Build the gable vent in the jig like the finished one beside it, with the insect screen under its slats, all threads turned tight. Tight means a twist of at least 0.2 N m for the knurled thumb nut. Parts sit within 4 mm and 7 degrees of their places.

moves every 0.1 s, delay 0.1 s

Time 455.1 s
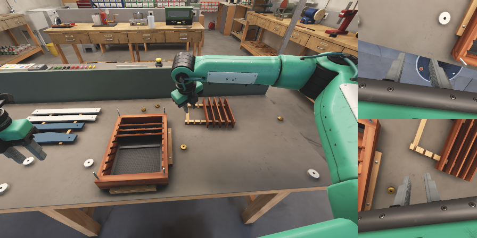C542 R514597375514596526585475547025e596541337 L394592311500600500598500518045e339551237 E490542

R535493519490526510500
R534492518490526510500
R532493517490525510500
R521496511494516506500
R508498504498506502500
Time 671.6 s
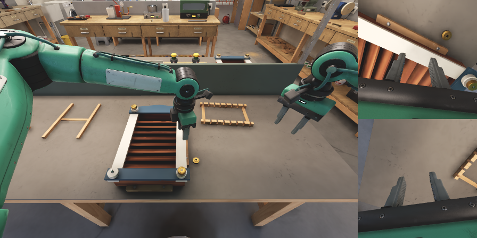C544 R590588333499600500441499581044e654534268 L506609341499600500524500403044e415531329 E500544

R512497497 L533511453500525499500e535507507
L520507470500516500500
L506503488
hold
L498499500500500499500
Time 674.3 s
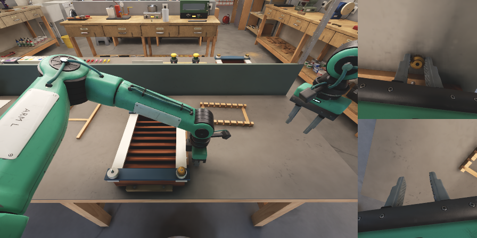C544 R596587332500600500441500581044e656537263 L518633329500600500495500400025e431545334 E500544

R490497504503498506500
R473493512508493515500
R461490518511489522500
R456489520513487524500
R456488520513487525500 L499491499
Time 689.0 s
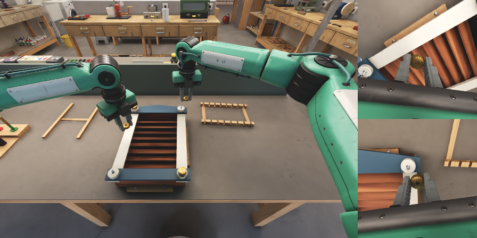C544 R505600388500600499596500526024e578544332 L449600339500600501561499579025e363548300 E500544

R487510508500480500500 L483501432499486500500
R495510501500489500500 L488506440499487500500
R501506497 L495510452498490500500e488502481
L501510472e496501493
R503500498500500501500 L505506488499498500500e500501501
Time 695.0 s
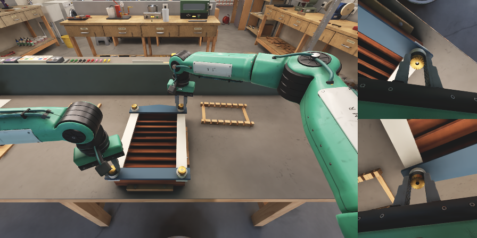C544 R503612387500600500409500541024e577541333 L447611308500600500403500477025e356553292 E500544

R501501501501559501500 L500505499500559500500
R501501501501559501500 L500504499500559500500
R501500501501560501500 L500504499500560500500
R501500501501560501500 L500504500500560500500e499503500
R501500501501556501500 L500504500500556500500
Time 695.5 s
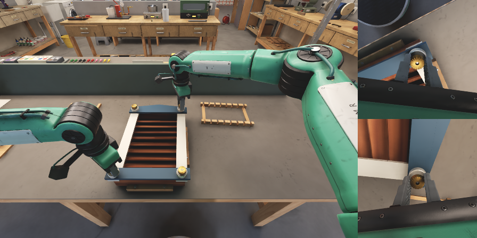C544 R503611387500600500482500598024e575538332 L447610308500600501425500566025e356553292 E500544

R501500500501536501500 L500504499500536500500
R501500500501514500500 L500504499500514500500
hold
hold
R501500500501499500512 L500504499499500500511
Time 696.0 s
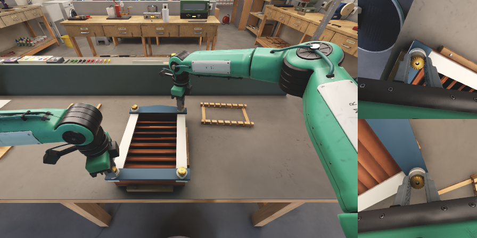C544 R503612387500600499535501594024e575537332 L447611308500600501468499595025e356554292 E500544

hold
L501503500
hold
R501499498500496500500 L501500499501496500500
R502500498500475500500 L502500499501476500500e502496501
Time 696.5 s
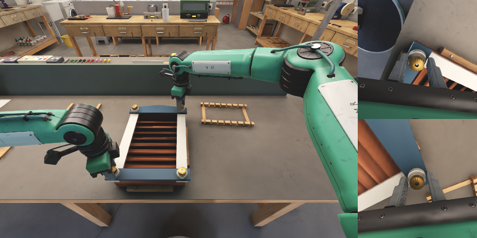C544 R503612387500600500534500594036e575537332 L447612308500600500468500595036e356554291 E500544

R502500498500453499500e501506501 L503500499500453501500
R502499499500441499500 L503500500500440501500
R501499499499438499500 L501499500500438501500
R500500499499437499500 L500499499500437500500
R500499498500438499500 L501498498500437500500
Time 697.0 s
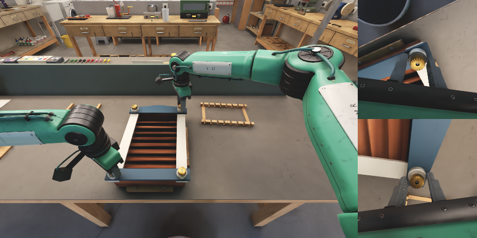C544 R503612386500600500447500585036e576540332 L447612308500600500406500535036e356554292 E500544

R501499499500438500500 L501499498500438501500
R502500499500438500500 L501499499500438501500e501498501
R501500499499438499500 L502499500500438501500
R501499498500438499500 L501499499500437501500
R500499499500438499500 L501499499500438501500
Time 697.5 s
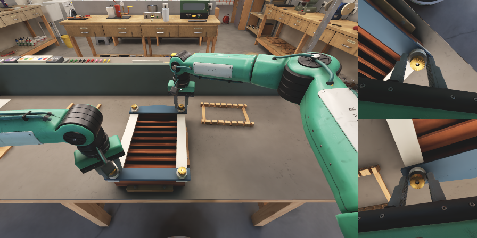C544 R503612387500600500400500501036e577543332 L447612308500600500421500439036e356553292 E500544

R501499499500437499500 L501499499500438501500e499499501
R501499499499438499500 L501499499500438500500
R501499498499438499500 L501499499500437500500
R501500498499438499500 L501499499500438501500e502500502
R501499499500438500500e499505501 L501499499500438501500
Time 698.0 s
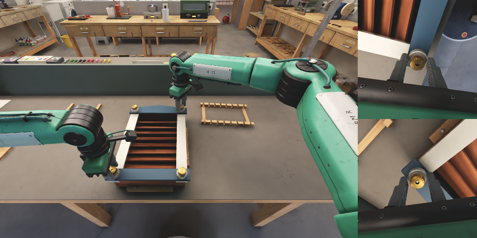C544 R503613386501600500456500410036e578546333 L447612307500600500521500402036e356554292 E500544

R501499500500438500500 L501499499500437500500
R501499499500438499500 L501498499500438500500
R501500498499437499500 L501499498500438500500
R501500499499438499500 L501499499500438500500e500499500
R502499499499438499500 L501499499500438500500
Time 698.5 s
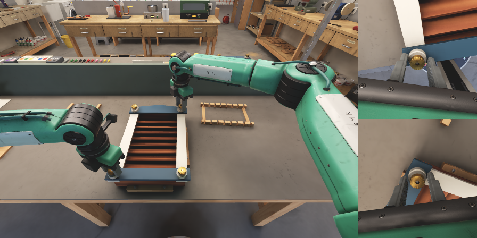C544 R503612386500600500562500421036e579548333 L447612307500600500597500477036e356554292 E500544

R501499499500438499500 L501499499499437501500
R501499499500438499500 L501499499499437501500
R501499499499438499500 L501499499500438500500e501498500
R501499499499437499500e498500500 L501499499500438500500
R501499499499442500500 L501499499500442500500
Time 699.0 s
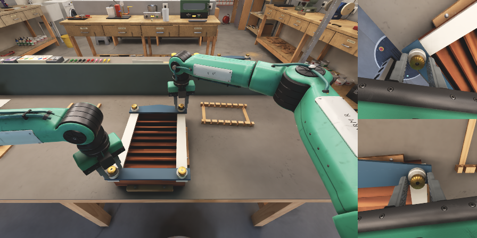C544 R503612387500600500598499521036e579550333 L447611307500600500563500578036e356553292 E500544

R501499499500463500500 L501499499500462501500
R501500499500485500500 L501499499
L501499499500498500500
hold
R501498498500501500464 L501499499500500500464
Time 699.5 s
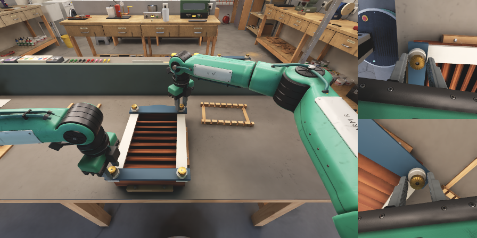C544 R503612387500600500571500570036e579550333 L447611307500600500512500599036e356552292 E500544

hold
R501499499
hold
R501499499500504500500 L501499499501504500500
R501499499501525500500 L501499499501525500500
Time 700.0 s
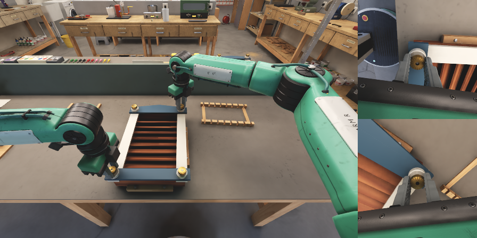C544 R503612387500600500572500570025e579550333 L447611307500600500512500599025e356552292 E500544

R501499499501548501500 L501499499500548500500
R501499499501559501500 L501499499500560500500e500499501
R501499499501562501500 L501499499500562499500
R501499499501562501500 L501499499500562499500
R501499499501562501500 L501499499500562499500
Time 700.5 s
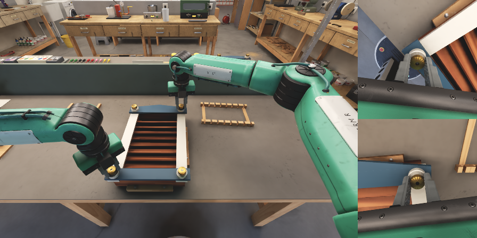C544 R503612387500600500600500498025e579549333 L447611307500600500579500561025e356552292 E500544

R501499499501562501500 L501499499501563499500e501500500
R500499499501563502500 L501499499501563499500
R500499499501563502500 L501499499500562499500
R500499499501563502500e497496500 L501499499500562499500e500500500
R500499499501562501500 L502499499500562499500
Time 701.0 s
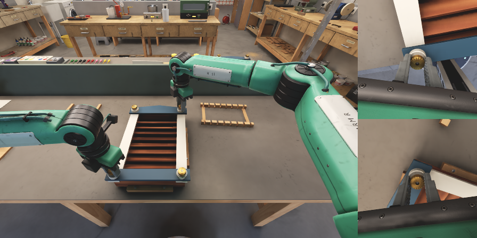C544 R503613387501600500541500409024e578548333 L447612307500600500589500455025e356554292 E500544

R500499499501562501500 L502499499500563499500
R500499499502562501500 L502499499500562499500e502499501
R501499499502562501500 L502499499500563499500
R501499500502562501500 L502499499500563499500
R501499500501562501500e496493500 L501499499500562499500
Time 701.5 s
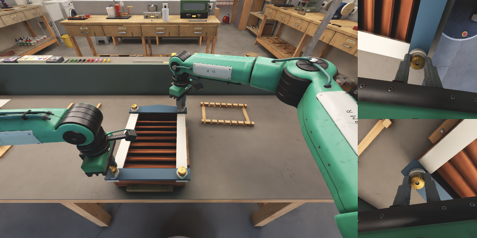C544 R503612386500600500436500423024e578545332 L447611307500600500498500400025e356553292 E500544

R501499499501562501500 L501499499500562500500
R501499500501562501500 L501499499500562500500e500498501
R501499500501563501500 L501499499500562499500
R501499500501563501500 L501499499500562499500
R501499500501562501500 L501499499500562499500e501500500
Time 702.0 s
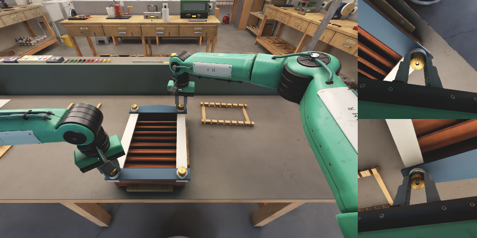C544 R503612387500600500403500524024e577542332 L447611308500600500409500458025e356553292 E500544

R501499499501562501500 L501499499501562499500
R501499499501562501500 L501499499501562499500
R501498499501562501500e496492500 L501499499500563499500e501501499
R501498499501562501500 L501499499500563499500
R501498499501559501500 L501499499500559499500
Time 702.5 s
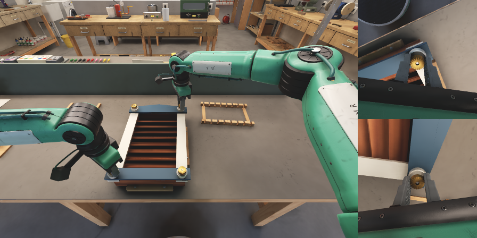C544 R503612386500600500479501598024e576539332 L447611307500600500423499564025e356553292 E500544

R501498499501538501500 L501499499500537499500
R501498499501515500500 L501499499500514500500
hold
hold
hold
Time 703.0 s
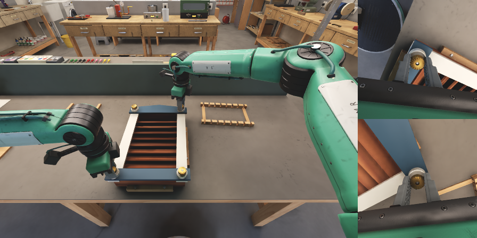C544 R503613386500600499535500594024e575537331 L447612307500600500469500595025e356554292 E500544

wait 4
R501497499501500500512 L501499499500500500511
hold
hold
hold
R502500499500486500500 L501499499500487500500e500497500
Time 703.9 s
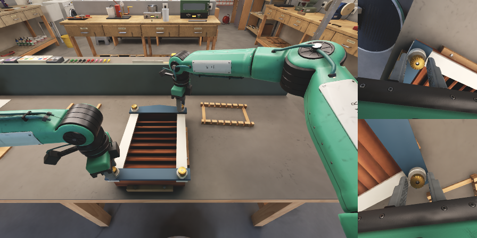C544 R503612387500600500535500594036e575536331 L447612307500600500469500595036e356554292 E500544

R501500499500462500500 L501499499500463500500
R501500499500445499500 L501499499500445501500
R501499499500439499500 L501499499499439501500
R501499499499438499500 L501499499500438500500e500500500
R501499498499438499500 L501499499500437500500
